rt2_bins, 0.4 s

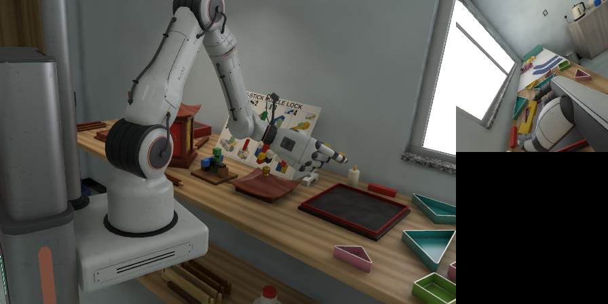R 703 4 185, 94 -10 -33, -14 -99 -9, 60, tips 21 12 177, 21 122 178, 9 64 89, -14 61 79, -31 59 72. Base. Camera -270 -795 585, 55 77 -33, 82 -57 5

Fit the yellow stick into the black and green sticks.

0 156 178 159 122 108 183 171 128 127 128 129 129 129 128 128 128 128 128 128 128 128 128 128 128 128
